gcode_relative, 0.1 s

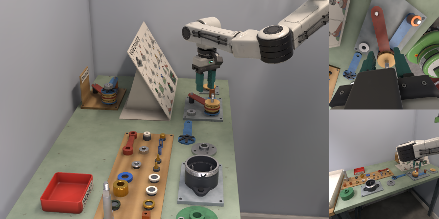R 734 130 965, 0 0 -100, -57 -82 0, 43. Base. Camera 326 1599 1603, 33 -84 -44, -93 -36 0

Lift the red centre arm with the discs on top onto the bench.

G91 G1 X0.2 Y0.9 Z-12.8
